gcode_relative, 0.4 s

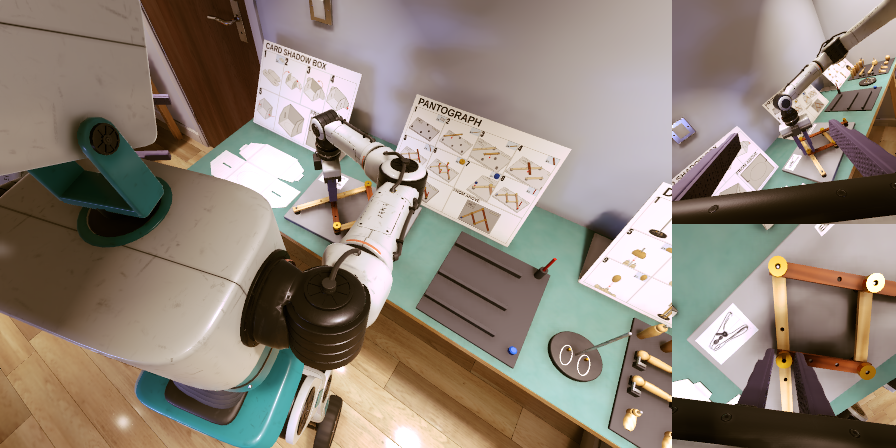R 542 -54 60, 0 0 -100, -90 -44 0, 29. L 355 251 392, 49 -85 -19, -85 -42 -32, 128. Base. Camera -57 -305 835, 52 22 -82, 32 -95 -4

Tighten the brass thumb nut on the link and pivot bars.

T1 G91 G1 X0.0 Y0.0 Z0.0 A-0.1 B-0.1 C47.9 S28.6
